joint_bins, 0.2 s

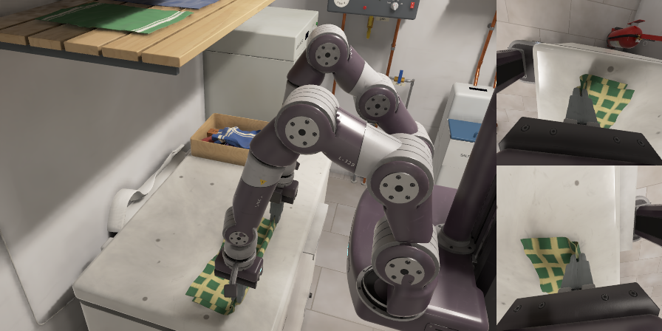R joints -12 40 -3 134 23 7 -100, 364 -116 54, 3 5 -100, -100 2 -3, 3. L joints 1 15 40 108 16 15 -107, 371 177 53, 4 -7 -100, 100 -3 4, 2. Torso joints 738. Base. Camera 162 770 812, 26 -80 -54, -95 -32 2

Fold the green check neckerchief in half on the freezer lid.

129 125 118 126 95 139 160 13 128 126 120 125 124 137 134 0 128 128 128 128
